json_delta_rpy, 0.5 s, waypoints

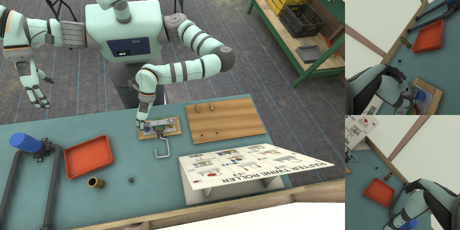R 449 -256 1096, 0 0 -100, 100 0 0, 81, tips 13 -10 103, 18 89 104, 3 90 105. L 504 26 908, 0 0 -100, -94 34 -1, 43, tips 13 -11 105, 20 -67 105, 5 -67 105. Base. Camera 821 86 1545, -46 9 -88, 16 99 2

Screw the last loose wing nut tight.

{"right": {"position": {"x": 0.0, "y": -0.1, "z": 0.0}, "rotation": {"roll": -0.1, "pitch": 0.0, "yaw": 0.0}}, "left": {"position": {"x": 23.5, "y": 11.3, "z": -0.4}, "rotation": {"roll": -1.0, "pitch": -3.6, "yaw": 2.7}, "thumb": {"thumb_x": 0.1, "thumb_y": 0.1, "thumb_z": 0.0}, "index": {"index_x": 0.0, "index_y": -0.1, "index_z": 0.0}, "middle": {"middle_x": 0.0, "middle_y": -0.1, "middle_z": 0.0}}, "base": {"forward": 0.1, "left": 0.0, "turn_left": 0.0}}
